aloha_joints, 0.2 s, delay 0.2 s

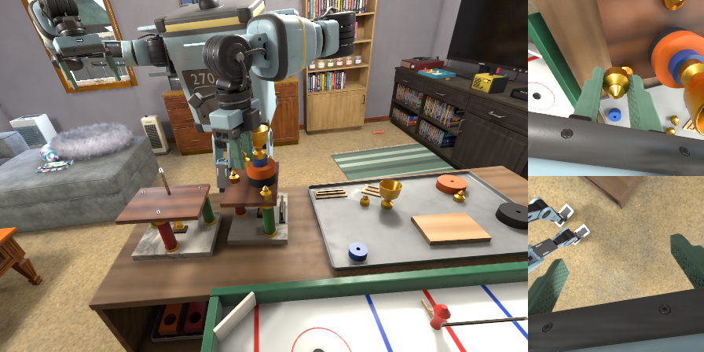R joints 110 66 -67 123 110 -98 0, 362 -266 1200, 13 22 -97, 88 -47 1, 110. L joints 106 36 -93 78 93 -90 116, 557 242 1048, 0 0 -100, -96 27 0, 26. Torso joints 498. Base. Camera 1020 423 1301, -82 -25 -52, -23 97 -10
[1.852, 0.628, -1.628, 1.358, 1.625, -1.568, 2.025, 0.24, 1.916, 1.156, -1.165, 2.153, 1.914, -1.708, -0.008, 1.00, 0.498, 0.000, 0.000, 0.000]

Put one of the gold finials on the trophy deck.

[1.823, 0.468, -1.629, 1.391, 1.611, -1.535, 2.446, 0.22, 1.915, 1.157, -1.166, 2.153, 1.914, -1.707, -0.009, 1.00, 0.498, 0.000, 0.000, 0.000]
